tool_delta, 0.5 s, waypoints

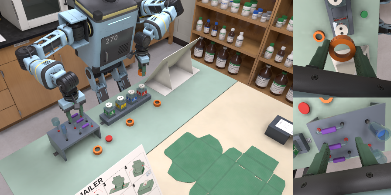R -325 838 827, 0 100 0, -73 -1 -69, 50. L -15 828 1197, 0 100 0, -36 0 93, 46. Base. Camera 1044, 1 65 76, 100 -2 0

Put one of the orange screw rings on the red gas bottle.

R500500500 L500498545500500500490
